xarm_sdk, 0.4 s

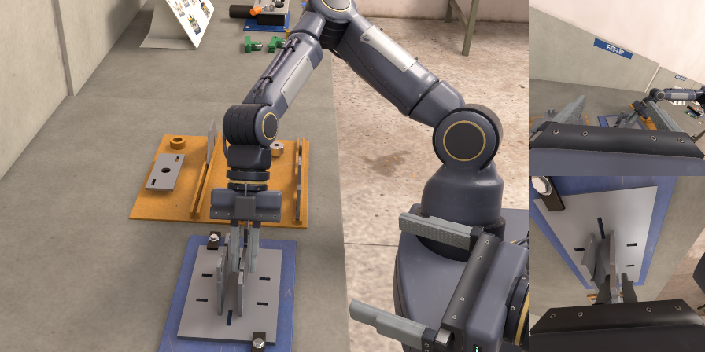R 436 28 71, 0 50 -87, -100 0 0, 16. L 262 309 322, 88 -47 -7, -44 -86 26, 110. Base. Camera 356 801 736, 5 -84 -54, -100 -7 2
right.set_servo_cartesian([436.4, 27.8, 70.6, -179.9, 29.8, -89.7])
right.set_gripper_position(122)
left.set_servo_cartesian([261.7, 309.1, 322.5, 105.2, -74.3, 47.0])
left.set_gripper_position(850)
base.move(0.0, 0.0, 0.0)

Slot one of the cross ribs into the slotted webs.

right.set_servo_cartesian([436.6, 26.3, 83.4, -179.9, 29.5, -89.7])
right.set_gripper_position(106)
left.set_servo_cartesian([261.9, 309.3, 322.7, 105.1, -74.3, 47.1])
base.move(0.1, 0.1, 0.0)
